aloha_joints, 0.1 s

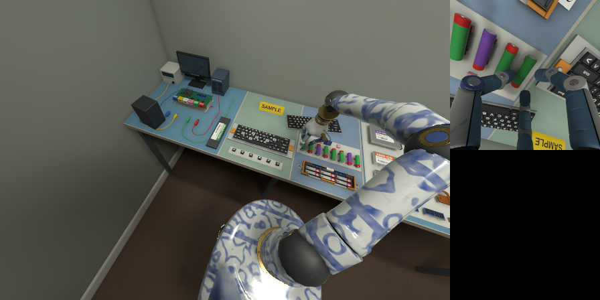R joints 38 50 52 92 -44 60 -63, 568 -33 49, 1 0 -100, 0 100 0, 33, tips 0 -24 146, 21 12 146, -21 12 147. Torso joints 484. Camera 4 176 691, 49 19 -85, 36 -93 0
[0.659, 0.877, 0.903, 1.605, -0.769, 1.041, -1.097, 0.23, 0.000, -0.024, 0.146, 0.021, 0.012, 0.146, -0.021, 0.012, 0.147, 0.484]

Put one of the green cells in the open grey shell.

[0.650, 0.885, 0.894, 1.608, -0.776, 1.029, -1.088, 0.23, 0.000, -0.025, 0.146, 0.021, 0.012, 0.146, -0.021, 0.012, 0.147, 0.484]
